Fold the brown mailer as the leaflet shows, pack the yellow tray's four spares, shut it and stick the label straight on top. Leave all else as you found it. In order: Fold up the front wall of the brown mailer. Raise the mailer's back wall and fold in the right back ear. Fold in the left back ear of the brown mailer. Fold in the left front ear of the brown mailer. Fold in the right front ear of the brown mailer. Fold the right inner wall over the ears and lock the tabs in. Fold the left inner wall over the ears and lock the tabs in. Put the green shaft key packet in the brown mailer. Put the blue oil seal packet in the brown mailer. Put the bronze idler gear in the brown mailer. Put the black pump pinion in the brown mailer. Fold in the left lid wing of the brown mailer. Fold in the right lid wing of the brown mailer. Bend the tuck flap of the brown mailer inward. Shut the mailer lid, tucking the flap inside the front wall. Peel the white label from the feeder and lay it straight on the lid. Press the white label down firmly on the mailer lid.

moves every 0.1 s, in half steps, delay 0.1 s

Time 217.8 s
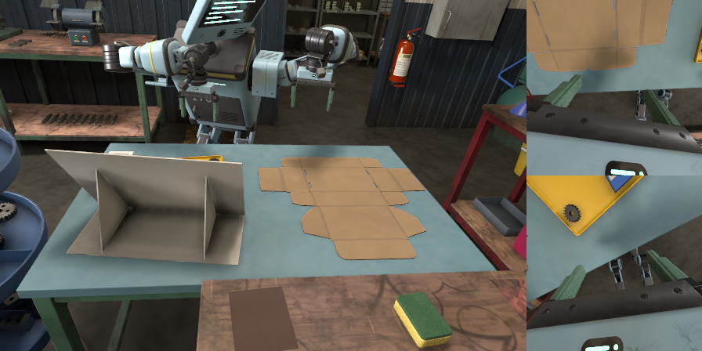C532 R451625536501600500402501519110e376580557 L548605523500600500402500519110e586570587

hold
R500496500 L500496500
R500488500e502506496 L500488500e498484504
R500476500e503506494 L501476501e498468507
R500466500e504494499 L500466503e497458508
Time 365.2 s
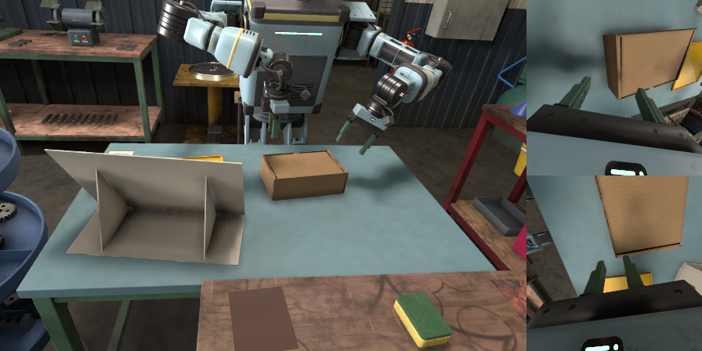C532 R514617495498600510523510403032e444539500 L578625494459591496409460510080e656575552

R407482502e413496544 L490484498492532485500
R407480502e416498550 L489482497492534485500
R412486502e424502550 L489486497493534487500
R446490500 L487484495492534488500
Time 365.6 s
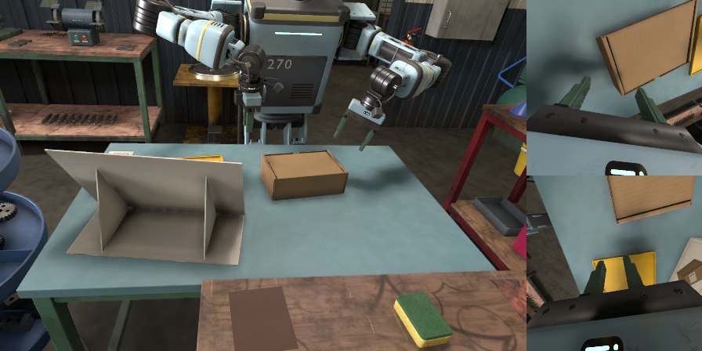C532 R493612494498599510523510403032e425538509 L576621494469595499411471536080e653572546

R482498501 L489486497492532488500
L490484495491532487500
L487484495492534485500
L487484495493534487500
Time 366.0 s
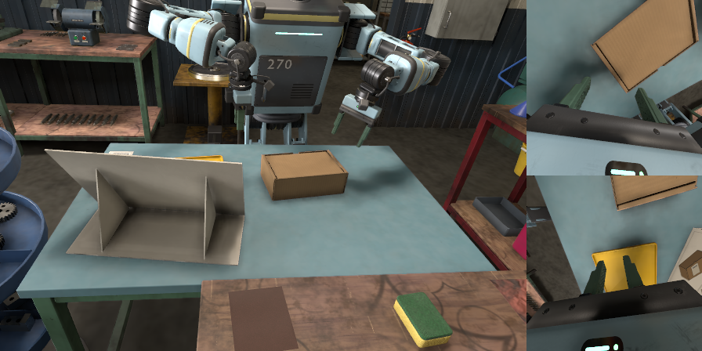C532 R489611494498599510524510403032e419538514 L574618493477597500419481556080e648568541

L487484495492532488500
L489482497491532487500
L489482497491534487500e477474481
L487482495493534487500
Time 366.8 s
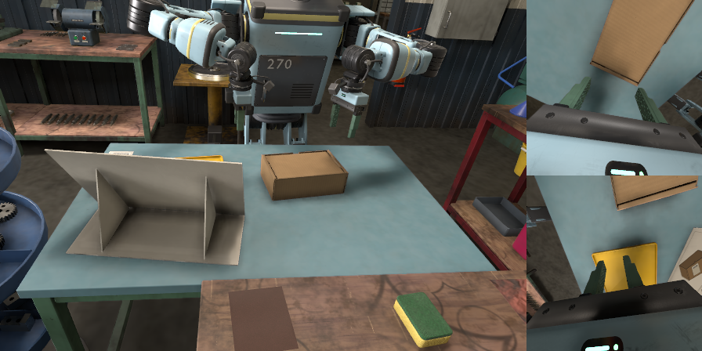C532 R489612494498599510523510403032e419538514 L568610490496600494455503589080e638560532

L487484495492530488500
L494490497495518491500
hold
hold
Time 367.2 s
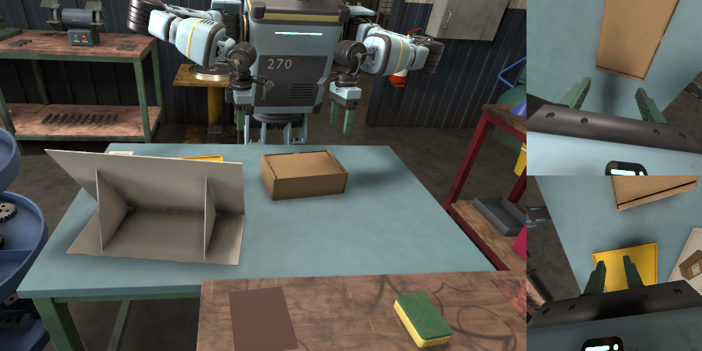C532 R489612494498599510523510403032e419538514 L566607490503599490476511596080e634557529

hold
hold
R500500500
R501498501 L501500499
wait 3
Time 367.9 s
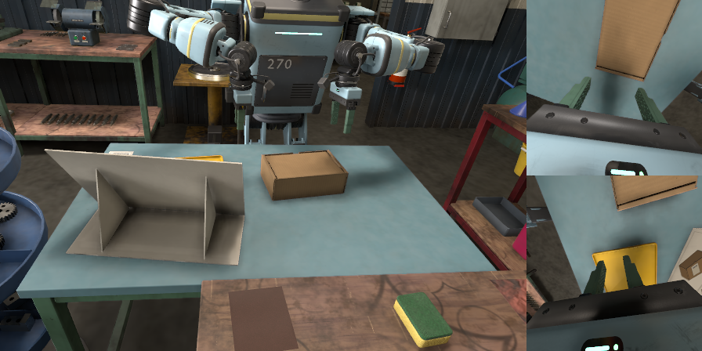C532 R489611494498599510523510403032e419538514 L566607489503599490476511596080e635557529

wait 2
R504500499501502499500
R507500499500504497500
R510500496502504496500e500512497
R512500495502504496500e499522496
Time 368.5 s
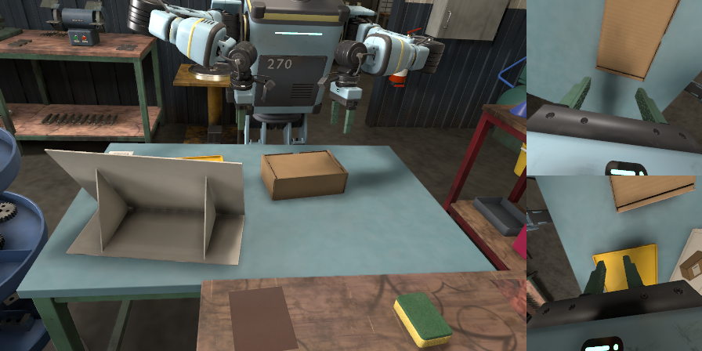C532 R490611494499599510522510403032e419538513 L566607489503599490476511596080e635557529

R513500493502506493500e496520498
R516500494502506493500e497522497
R520498492503508492500e499524496
R522500491505510490500e499528496
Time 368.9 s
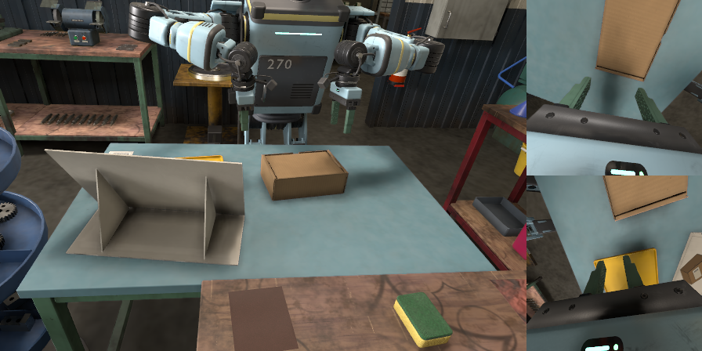C532 R493611493504599512519511402032e419542513 L566607489503599490476511596080e635557529

R520498490503512489500e499530499
R519498488505512487500e497532500
R520498487505514487500e497536500
R519498485506516486500e496540501
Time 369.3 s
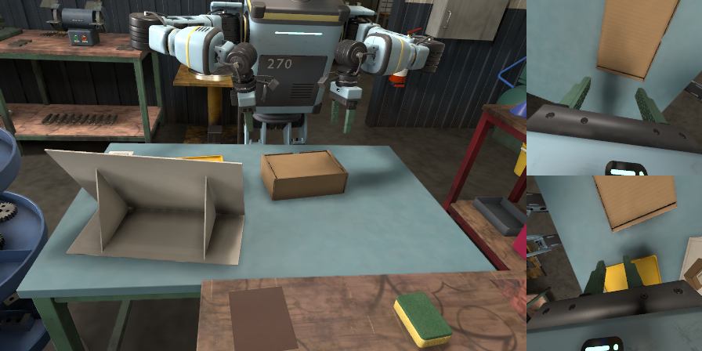C532 R498611491514598516511514402032e419549512 L566607489503599490476511596080e635556529

R516494482508518485500e493540504
R514496482508520485500e493542507
R509496481508522485500e492544510
R505496479511524485500e494546511
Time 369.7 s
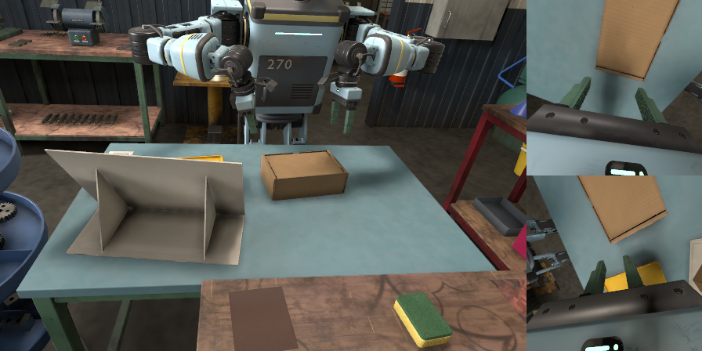C532 R502610487527594518498519402032e418558513 L566607489503599490476511596080e635557529

R500500479512524484500e492546512
R495498474512526484500e489544515
R488498473513528485500e491546519
R480500472513530485500e489546524
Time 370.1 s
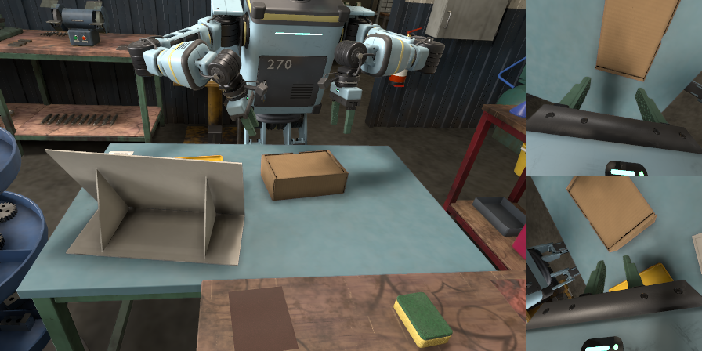C532 R501609482542588520483530406032e416567515 L566607489503599490476511596080e635557529

R474502472513532485500e486544526
R466506472516534485500e486546529
R459506470516534485500e487542531
R452508471518534487500e486538535
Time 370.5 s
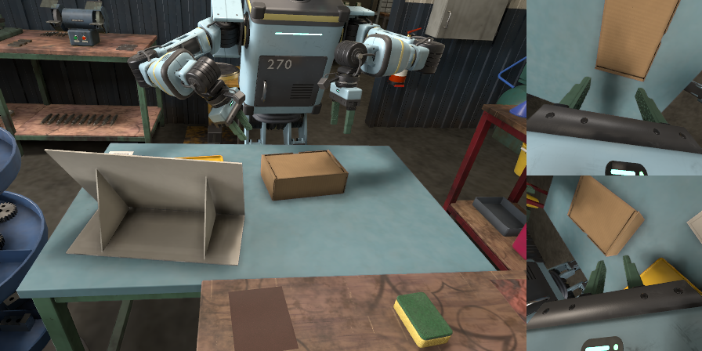C532 R495609475556581518465544417032e413577521 L566607489503599490476511596080e635557529

R443514476519534488500e486538538
R436514477519536488500e483534540
R429516478517538489500e483532543
R423518484517538489500e482528546
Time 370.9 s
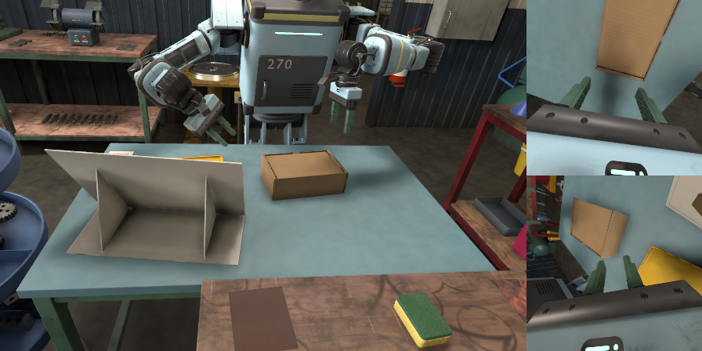C532 R482612470568572513450558436032e409585529 L566607489503599490476511596080e635557529

R418518488517536489500e482524546
R414520492519536491500e482520546
R410520496519536491500e482518546
R404518501517536492500e481514547
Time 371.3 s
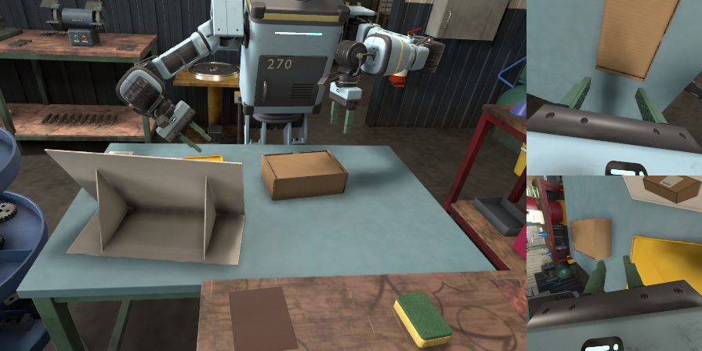C532 R464617467575566503440570461032e405591539 L566607489503599490476511596080e635557529

R403518507517534495500e482510546
R406514510517534495500e484506545
R406512516514534495500e484502545
R406512518514532495500e485500546
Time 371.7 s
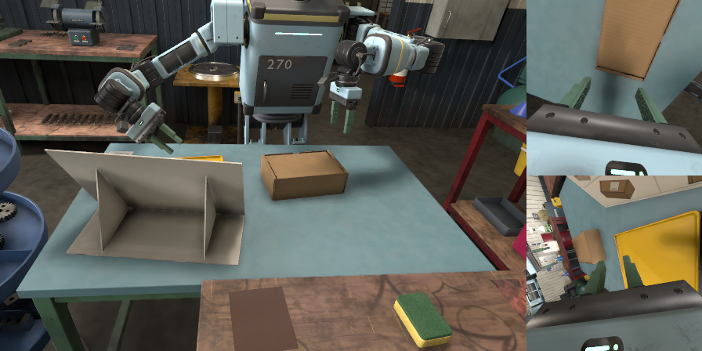C532 R442620468577563491437576488032e401593549 L566607489503599490476511596080e635557529

R407508523514532495500e485496540
R410508526514530498500e485496540 L500502500
R413504526511528498500
R418502526511526498500
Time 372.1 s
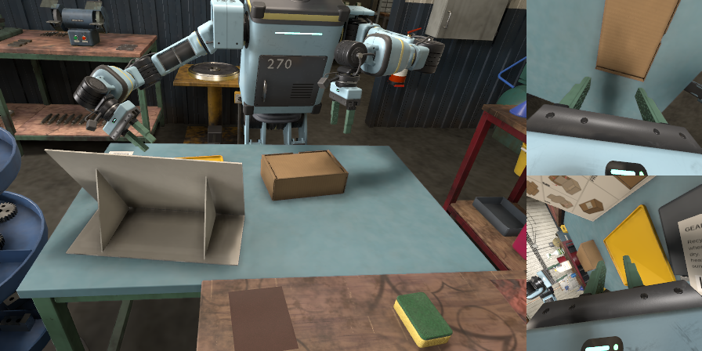C532 R421622473576562479439578511032e397593558 L566607489503599490476511596080e635557529

R422496528510524499500
R428496528510524499500
R434494528509522498500
R438492527507520499500e492486527
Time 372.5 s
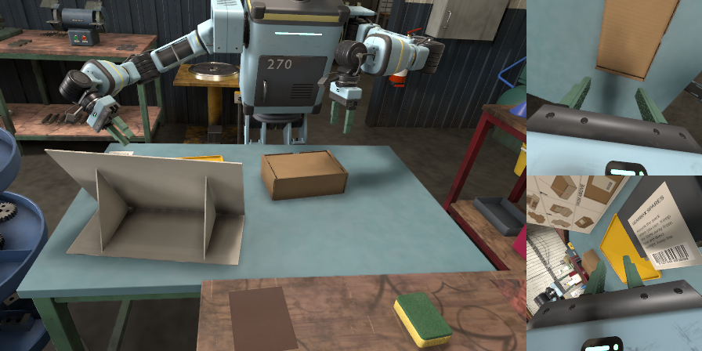C532 R404622478572563470444578528032e395591566 L566607489503599490476511596080e635557529

R442490526506518500500e490484525
R449490525506516500500e492486521
R456492524504514499500e493490520
R461490520504514499500e494488517
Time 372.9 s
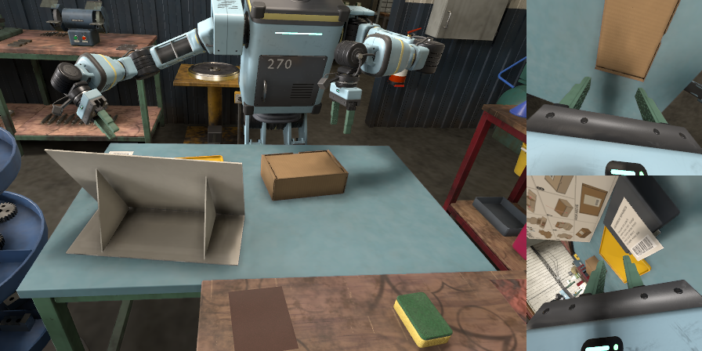C532 R392620484568564463449577539032e393588571 L566607489503599490476511596080e635557529

R467492517504512499500e495490513
R472490514503508500500e495490510
R477494513503506500500
R481496509503506500500
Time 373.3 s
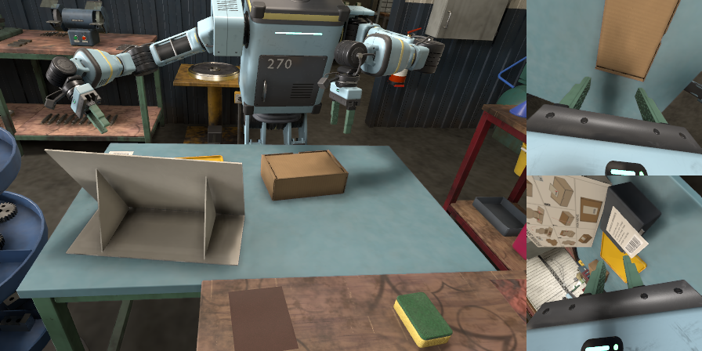C532 R385618488565564459453576544032e392586574 L566607489503599490476511596080e635557529

R488496505
R494498503500502500500
hold
hold
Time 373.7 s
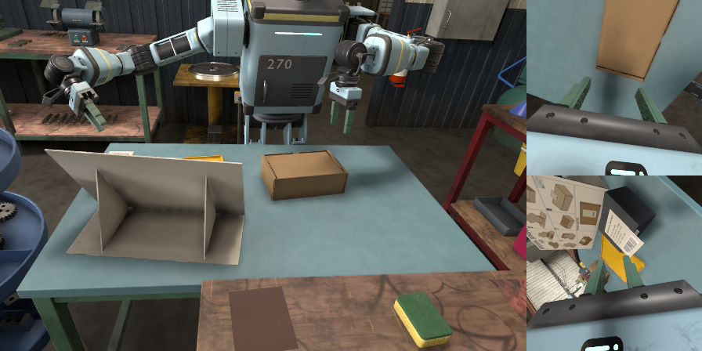C532 R382617489564564458454576546032e391585575 L566607489503599490476511596080e635557529

R500516506491504490500
R500532511481506479500
R497540514477508475500
R497536514477508475500
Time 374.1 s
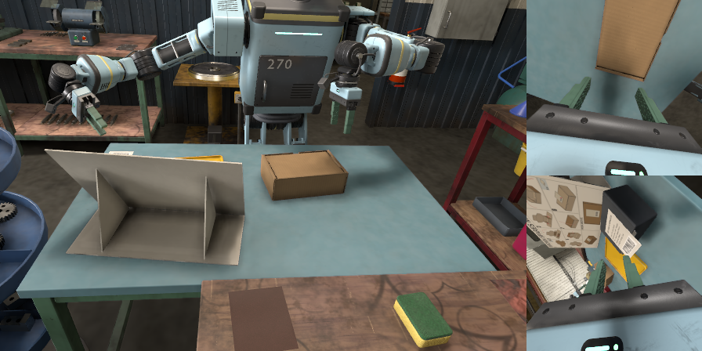C532 R382621490568554451463584541032e393590576 L566607489503599490476511596080e635557529

R497538514477508475500
R498538513477508475500
R497538514477508475500
R498536513478508476500
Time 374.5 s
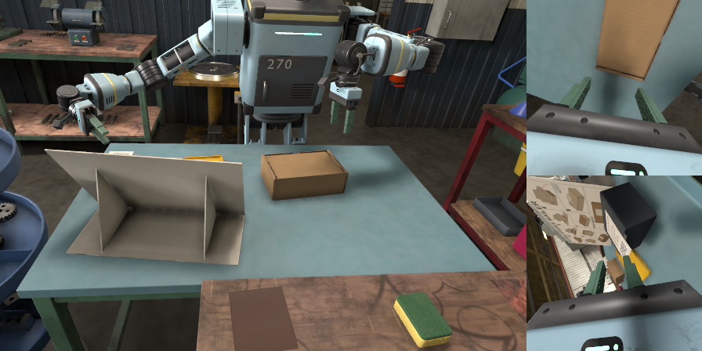C532 R382629493573534440480594529032e399600576 L566607489503599490476511596080e635557529

R505534506480506481500
R514530495484506482500
R522520483491504490500
R528512474
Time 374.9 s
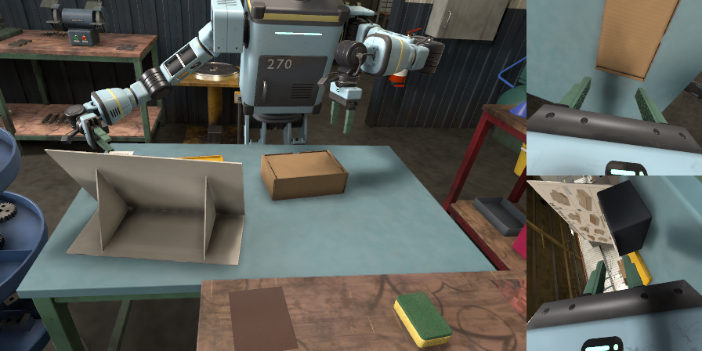C532 R383637493573511432499599514032e404606572 L566607489503599490476511596080e635557529

R527506473
R522506480
R512502489
hold
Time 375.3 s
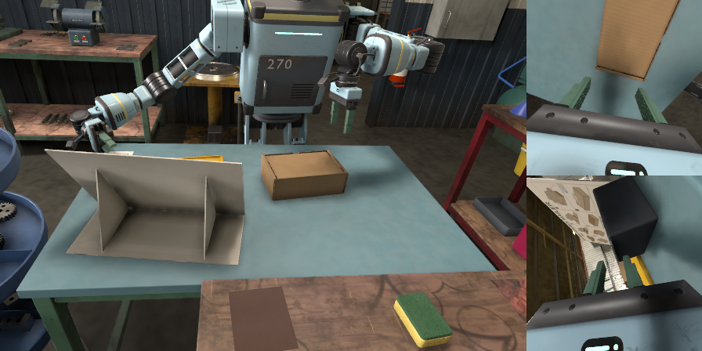C532 R389638489573511432498599514032e407610571 L566607489503599490476511596080e635557529

R500500500
R500500500500500500468
hold
hold
hold
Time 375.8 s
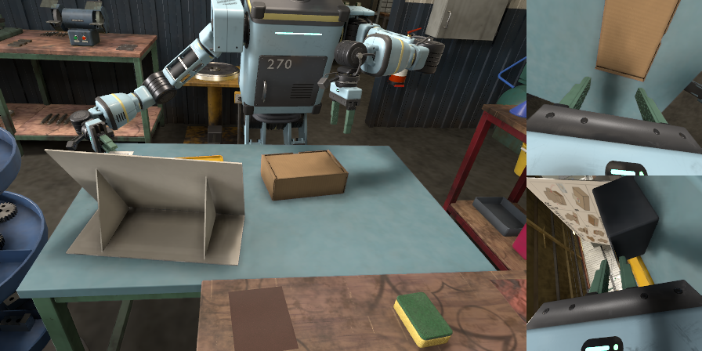C532 R389638488573511432498599514019e407610571 L566607489503599490476511596080e635557529

hold
hold
R500496500
R500480497508500500500
R502460496518500502500
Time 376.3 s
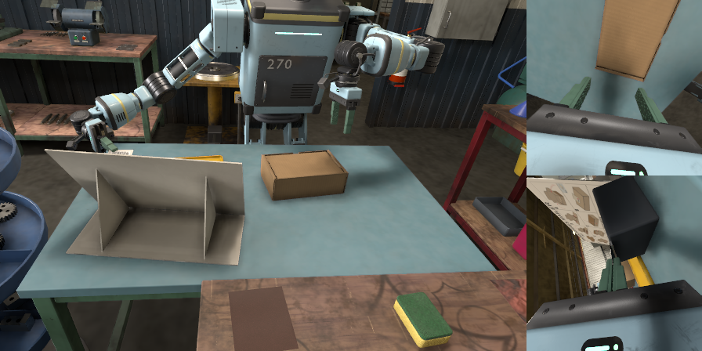C532 R389638488573511432498599514000e407610571 L566607489503599490476511596080e635557529

R502448496521500502500e479476533
R500448497523500501500
R502448496523500501500
R502452496520500501500
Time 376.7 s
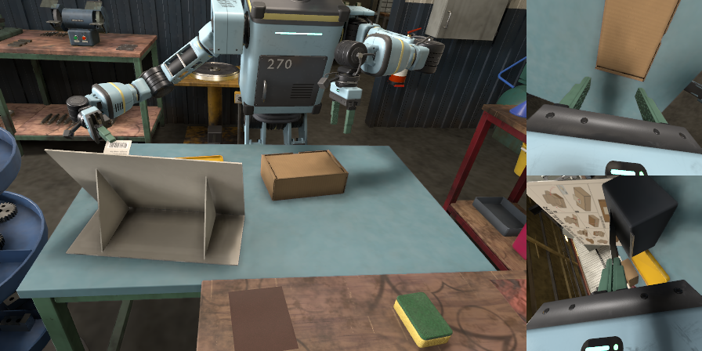C532 R389628487573522435497596529000e403605577 L566607489503599490476511596080e635557529

R502470496511500500500
hold
hold
hold
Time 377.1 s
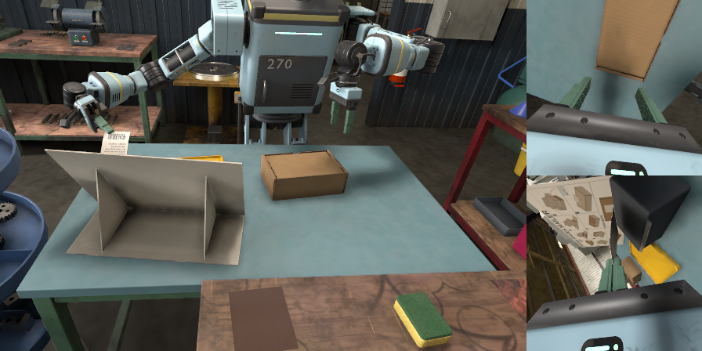C532 R389621487573528437496593538000e400602579 L566607489503599490476511596080e635557529

R531488501497500500500
R564478501497498500500
R581484502497496500500
R586496500e524526535
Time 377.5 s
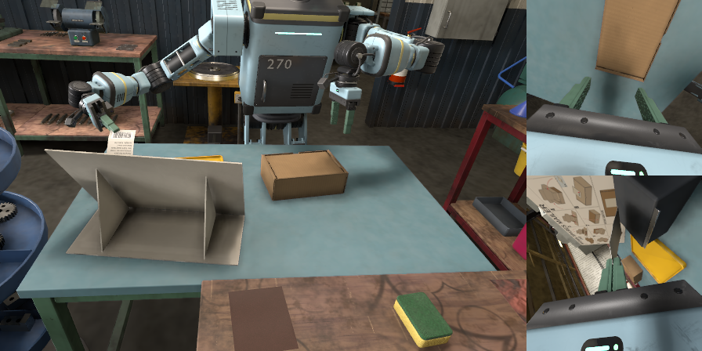C532 R396619487573527437496593536000e402604583 L566607489503599490476511596080e634557529

R588504498496498498500e527526535
R586504500496498498500
R588502501497496500500
R588504501497496500500
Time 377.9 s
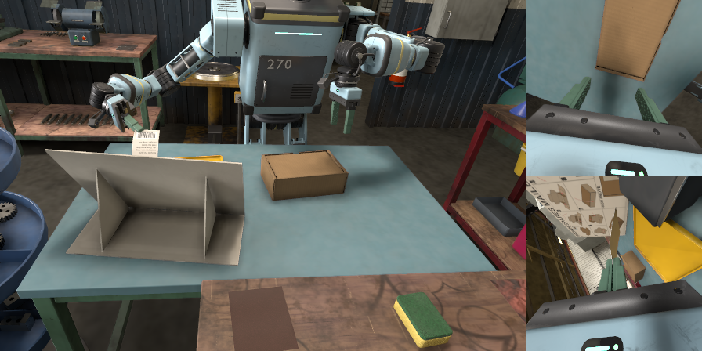C532 R415618487574525438496594534000e407610590 L566607489503599490476511596080e635557529

R588504501496496498500
R588502501496498498500
R586502500497498500500
R586504500497496500500
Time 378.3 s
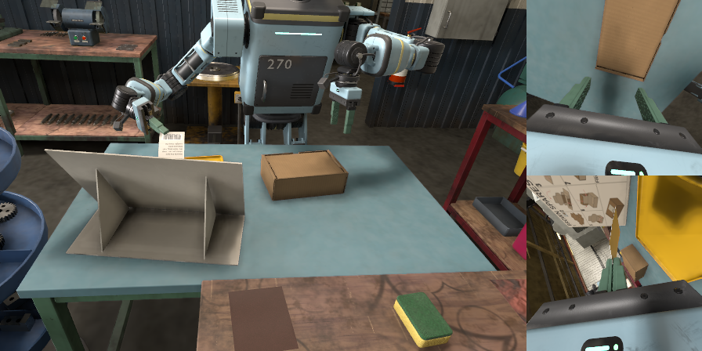C532 R434619488576524439496595532000e413615595 L566607489503599490476511596080e635557529

R586504500496496498500
R586502500496498498500
R588502501497498500500
R588502501497498500500
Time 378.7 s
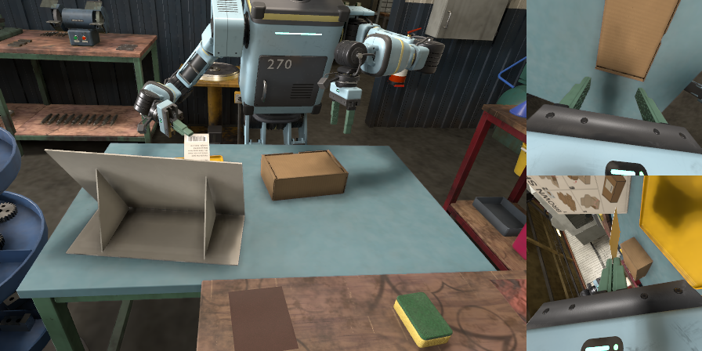C532 R454620488577522441496595529000e419619597 L566607489503599490476511596080e635557529

R586502500496498498500
R586502500496496498500
R585504501497496500500
R586504500497498500500
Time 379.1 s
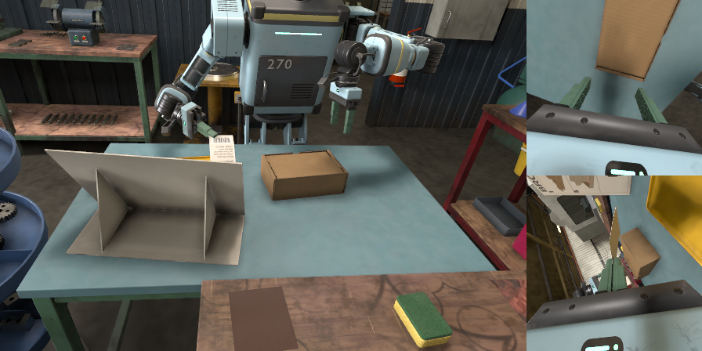C532 R473620488579520442496596527000e423622596 L566607489503599490476511596080e635557529

R586502500497498500500
R586502500497498500500
R585502498497498500500
R584504499497498500500
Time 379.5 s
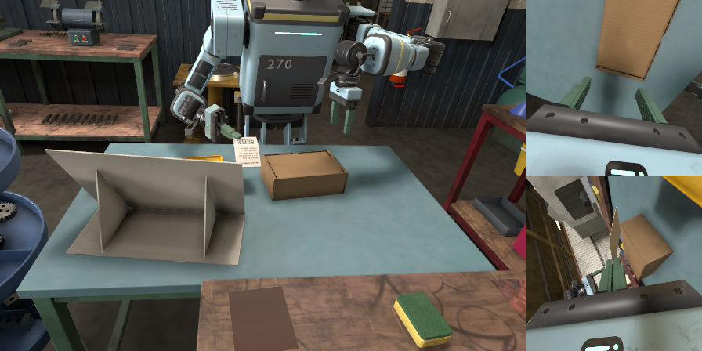C532 R492621489580519443495597525000e429626594 L566607489503599490476511596080e635557529

R585504501497496500500
R586504500497496500500e560526483
R585504498497498500500e567526485
R585504498497498500500
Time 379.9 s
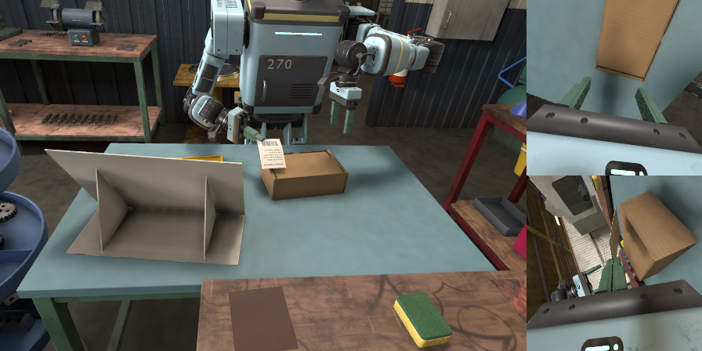C532 R509621489581518444495597523000e440632590 L566607489503599490476511596080e634557529

R585504498499498499500
R579502498499498499500
R550502501
hold
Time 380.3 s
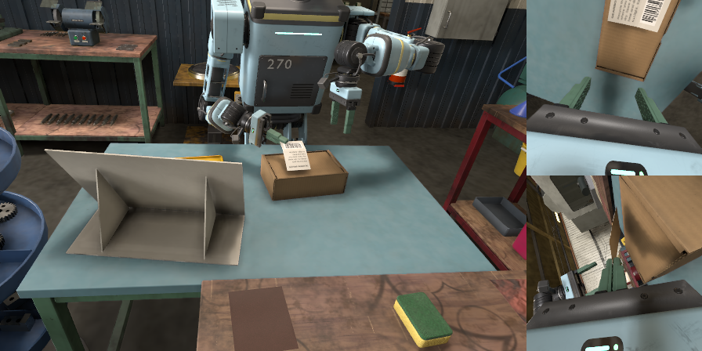C532 R530622489582516445495598521000e454636587 L566607489503599490476511596080e634557529

hold
hold
hold
hold
